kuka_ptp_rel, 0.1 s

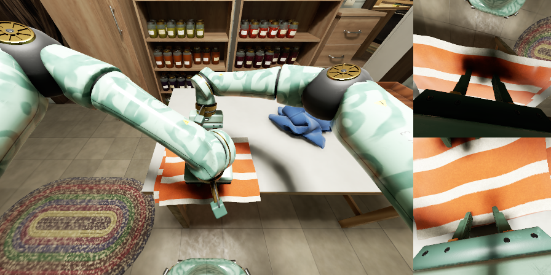R joints 109 2 -110 64 -93 99 -154, 530 2 25, -26 0 -97, -1 100 0, 45. L joints 119 6 -112 122 107 -82 139, 373 -4 23, 17 0 -99, 0 100 0, 46. Torso joints 218. Base. Head 0 49. Camera 199 0 428, 66 0 -75, 0 -100 0

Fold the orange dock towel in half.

R: PTP_REL {A1 -0.19, A2 -0.08, A3 -0.06, A4 -0.17, A5 -0.04, A6 -0.12, A7 -0.03}
L: PTP_REL {A1 -0.12, A2 -0.02, A3 -0.09, A4 -0.02, A5 -0.17, A6 0.04, A7 0.03}
